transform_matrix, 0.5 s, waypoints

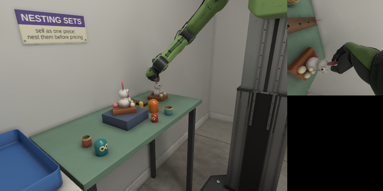R 117 -581 146, -77 -18 -61, 17 -98 8, 15, tips 15 32 125, 23 61 125, 6 62 125, -10 40 65. Base. Camera 966 123 376, -69 -67 -29, -69 73 -5
matrix: 0.618 0.169 -0.768 0.117 0.041 -0.982 -0.183 -0.581 -0.785 0.081 -0.614 0.146; gripper: 0.015; thumb: 0.015 0.032 0.125; index: 0.023 0.061 0.125; middle: 0.006 0.062 0.125; ring: -0.010 0.040 0.065
base: 0.000 0.000 0.000

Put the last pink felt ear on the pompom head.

matrix: 0.519 0.460 -0.721 0.158 0.264 -0.888 -0.377 -0.610 -0.813 0.006 -0.582 0.176; index: 0.024 0.061 0.125; ring: -0.010 0.040 0.066
